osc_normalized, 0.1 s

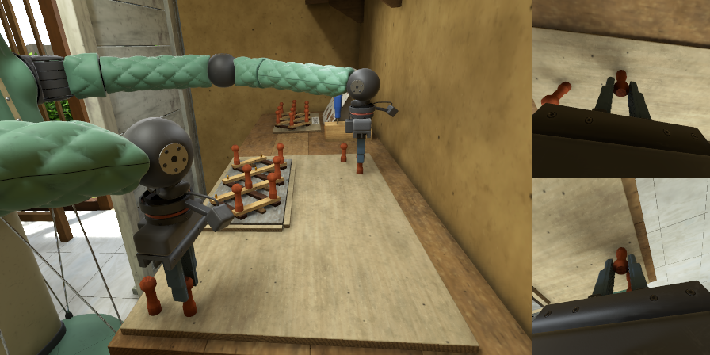R 739 -240 67, 0 0 -100, 0 -100 0, 23. L 1007 367 67, 0 0 -100, 0 -100 0, 23. Camera 969 -577 387, -24 89 -37, 97 24 -7

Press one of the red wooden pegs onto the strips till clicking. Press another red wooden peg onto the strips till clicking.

[0.000, 0.000, 0.000, 0.000, 0.000, 0.000, 1.00, 0.000, 0.001, 0.000, 0.000, 0.000, 0.000, 1.00]
